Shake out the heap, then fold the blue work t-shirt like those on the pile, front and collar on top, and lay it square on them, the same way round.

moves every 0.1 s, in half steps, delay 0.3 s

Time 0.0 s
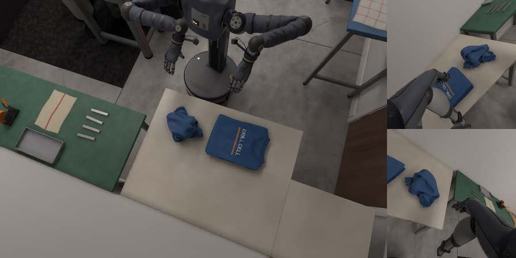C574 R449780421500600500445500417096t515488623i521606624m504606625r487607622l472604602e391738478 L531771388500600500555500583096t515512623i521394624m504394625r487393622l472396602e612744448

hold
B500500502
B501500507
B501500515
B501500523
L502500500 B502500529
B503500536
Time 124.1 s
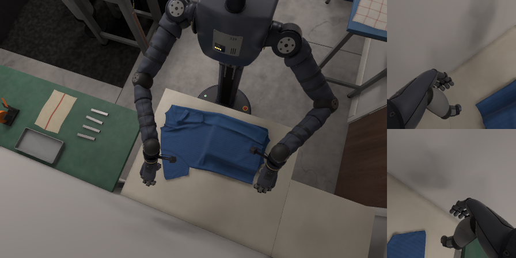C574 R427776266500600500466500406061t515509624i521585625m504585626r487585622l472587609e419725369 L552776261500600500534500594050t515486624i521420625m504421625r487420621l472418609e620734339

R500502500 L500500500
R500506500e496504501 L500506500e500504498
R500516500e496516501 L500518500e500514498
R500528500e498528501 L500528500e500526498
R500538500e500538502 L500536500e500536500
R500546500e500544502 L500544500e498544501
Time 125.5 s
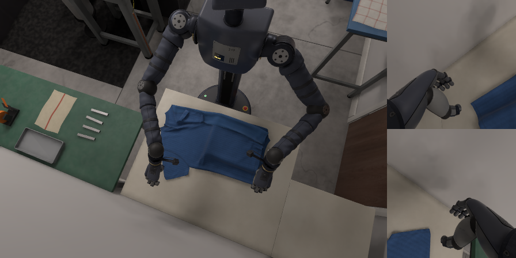C574 R428796266500600500466500406061t515509624i521585625m504585626r487585622l472587609e419743368 L552796261500600500534500594050t515486624i521420625m504421625r487420621l472418609e620752339

R500542500e500542500 L500544500e500542500
R500542500e500542502 L500542500e500542500
R500540500e500542502 L500540500e500542500
R500540500e500542502 L500538502e500542500
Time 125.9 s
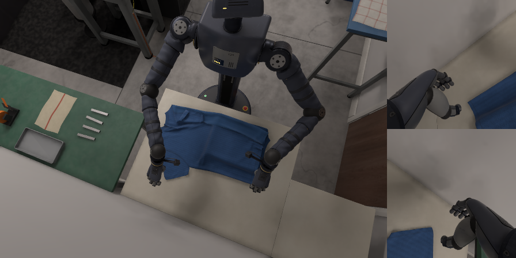C574 R428806266500600500466500406061t515509624i521585625m504585626r487585622l472587609e419752369 L552806261500600500534500594050t515486624i521420625m504421625r487420621l472418609e620761339

R500540500e500542502 L500540502e500542500
R500540500e500542502 L500542500e500540500
R500540500e500542502 L500542500e500540500
R500542500e498542501 L500540500e500542500
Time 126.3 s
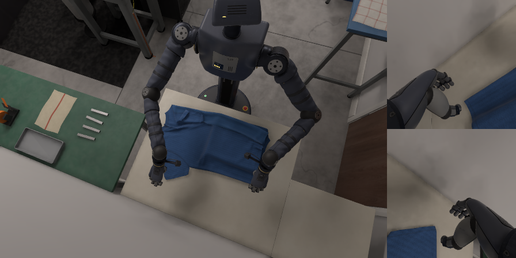C574 R428815266500600500466500406061t515509624i521585625m504585626r487585622l472587609e419761369 L552815261500600500534500594050t515486624i521420625m504421625r487420621l472418609e620771339

R500540500e498542501 L500538500e500542500
R500532500e496538501 L500532500e500540498
R500522500e496528501 L500522500e500528498
R500512500e498516501 L500510500e500512500
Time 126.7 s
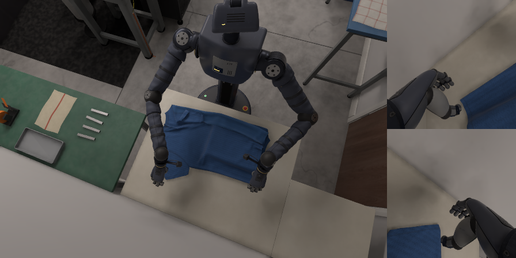C574 R428824266500600500466500406061t515509624i521585625m504585626r487585622l472587609e419771368 L552824261500600500534500594050t515486624i521420625m504421625r487420621l472418609e620780339

hold
hold
R500500502
hold
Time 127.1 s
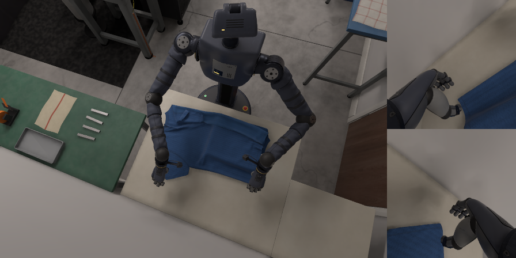C574 R428828266500600500466500406061t515509624i521585625m504585626r487585622l472587609e419777368 L552828261500600500534500594050t515486624i521420625m504421625r487420621l472418609e620786338

hold
R500508502 L502508500
R500514502 L502514500
R497522503 L502522500
R497526505 L502528499
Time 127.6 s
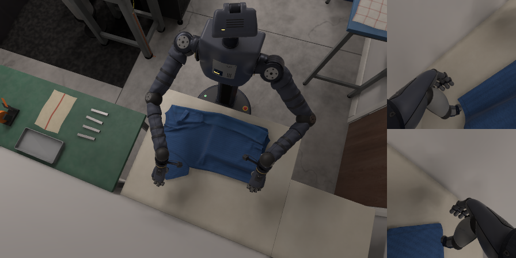C574 R428828266500600500466500406061t515509624i521585625m504585626r487585622l472587609e419777369 L552828261500600500534500594050t515486624i521420625m504421625r487420621l472418609e620786338

R497532505 L500534498
R497536503 L500534500
R499536504 L500534500
R500534502 L502536499
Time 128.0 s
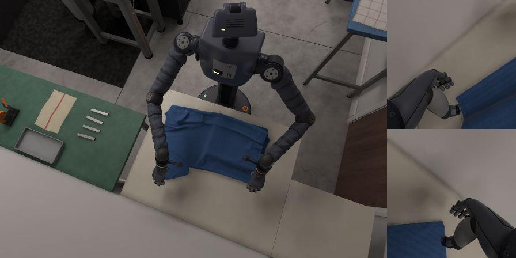C574 R427833267500600500466500406061t515509624i521585625m504585626r487585622l472587609e419779369 L553833261500600500534500594050t515486624i521420625m504421625r487420621l472418609e620788339

R500534500 L502534500
R500530500 L500530500
R500522500 L498522500
R500516500 L500516500
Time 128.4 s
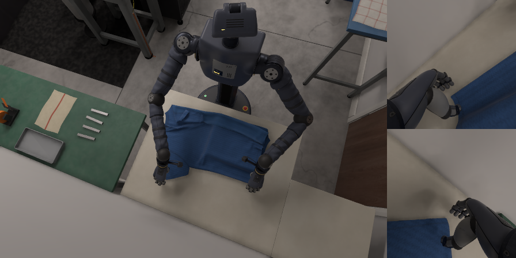C574 R427841268500600501466501406061t515509624i521585625m504585626r487585622l472587609e421782370 L553841261500600500534500594050t515486624i521420625m504421625r487420621l472418609e619790340

hold
L500502502
hold
hold
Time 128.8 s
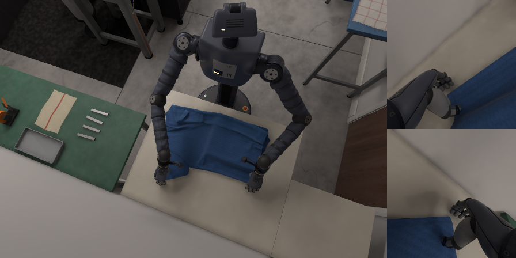C574 R427846268500600500466500406061t515509624i521585625m504585626r487585622l472587609e423783369 L553846260500600500534500594050t515486624i521420625m504421625r487420621l472418609e618792341

L500500500
hold
R500502502
L500502500
R500504500 L500504500
R500506500 L500506500
R500508500 L500508500
